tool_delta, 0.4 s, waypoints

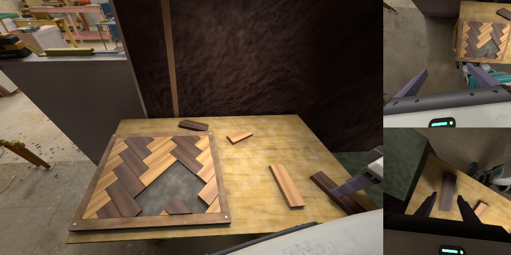R 474 435 163, -1 100 0, -92 0 -39, 67. L -436 39 110, 0 100 0, 97 0 24, 128. Base. Head -14 46. Camera 488, 0 72 70, 100 0 0

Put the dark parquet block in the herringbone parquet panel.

R499500529500500500500
